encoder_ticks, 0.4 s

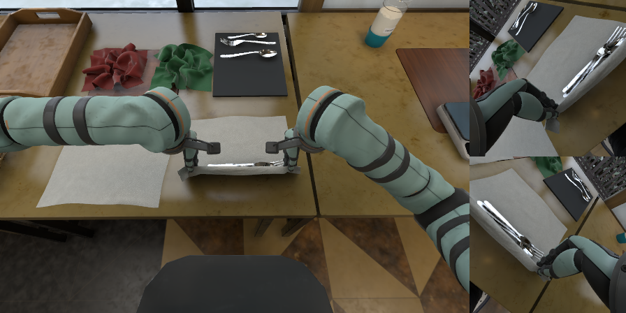R joints 42 34 -35 129 107 -158 133, 385 -122 83, -36 -1 -93, 93 0 -36, 0, tips 11 31 106, 21 37 104, 2 40 106. L joints 70 50 -67 129 94 -114 128, 383 97 81, -37 0 -93, -93 -1 37, 0, tips 12 -32 106, 21 -38 104, 3 -41 106. Torso joints 193. Base. Head 0 52. Camera 163 0 543, 46 0 -89, 0 -100 0
2528,2433,1648,3520,3270,250,3558,0,11,31,106,21,37,104,2,40,106,2841,2615,1289,3512,3123,749,3504,0,12,-32,106,21,-38,104,3,-41,106,193,0,0,2048,2049,2634

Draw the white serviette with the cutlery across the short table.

2534,2438,1648,3513,3273,260,3551,0,14,51,99,17,30,101,4,34,103,2842,2616,1292,3505,3131,752,3496,0,14,-50,99,16,-29,100,4,-34,103,194,0,0,2048,2049,2634
